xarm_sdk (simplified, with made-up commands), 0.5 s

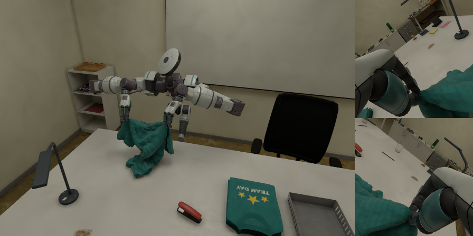R 705 -153 304, 19 4 -98, 96 19 20, 0, tips 22 53 151, 27 72 155, 6 65 153. L 705 162 299, 19 -2 -98, -97 14 -19, 0, tips 21 -56 150, 29 -71 155, 6 -61 152. Base. Camera 1900 529 1051, -85 -22 -49, -26 97 1
right.set_servo_cartesian([705.1, -153.2, 303.7, 168.6, 0.1, 101.4])
right.set_gripper_position(0)
right.move_thumb(22.1, 53.5, 151.0)
right.move_index(26.9, 71.9, 154.6)
right.move_middle(6.0, 65.2, 152.7)
left.set_servo_cartesian([705.1, 161.6, 299.5, -168.8, 0.7, -98.3])
left.set_gripper_position(0)
left.move_thumb(20.8, -55.7, 149.7)
left.move_index(29.5, -71.3, 154.8)
left.move_middle(6.2, -61.4, 151.6)
base.move(0.0, 0.0, 0.0)

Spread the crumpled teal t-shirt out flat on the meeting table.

right.set_servo_cartesian([705.9, -154.8, 333.2, 167.2, 0.0, 101.4])
right.move_thumb(25.1, 79.5, 138.9)
right.move_index(28.8, 49.3, 145.4)
right.move_middle(6.6, 57.6, 148.8)
left.set_servo_cartesian([705.6, 163.3, 329.5, -167.5, 0.4, -98.3])
left.move_thumb(25.1, -78.6, 138.8)
left.move_index(28.9, -48.4, 144.8)
left.move_middle(6.6, -55.9, 148.8)
base.move(0.1, -0.1, 0.0)
